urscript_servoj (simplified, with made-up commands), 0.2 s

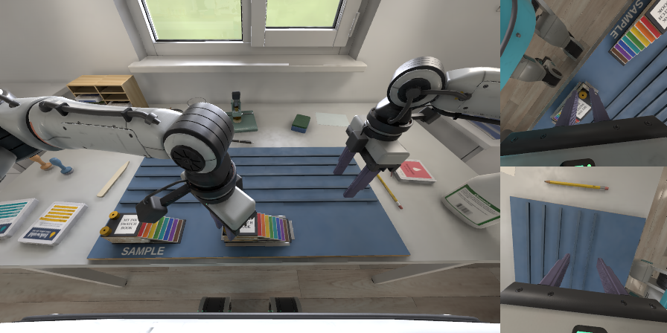R joints 108 57 -105 113 -81 86 -36, 418 -256 87, 0 0 -100, -100 -1 0, 66. L joints 91 24 -86 127 93 -93 -119, 294 53 77, 0 0 -100, 67 74 -1, 28. Torso joints 239. Base. Head 0 49. Camera 148 0 455, 66 0 -75, 0 -100 0
right: servoj([1.8792, 0.9889, -1.8389, 1.9735, -1.4167, 1.4975, -0.6258])
right: rq_move(123)
left: servoj([1.5864, 0.4262, -1.5011, 2.2147, 1.6311, -1.6182, -2.0827])
left: rq_move(200)
set_torso([0.239])
set_base([0.000, 0.000, 0.0000])
set_head([0.0009, 0.8496])

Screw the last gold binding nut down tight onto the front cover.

left: servoj([1.5920, 0.4223, -1.4955, 2.2121, 1.6392, -1.6219, -2.0803])
left: rq_move(190)
set_base([0.000, 0.000, -0.0003])
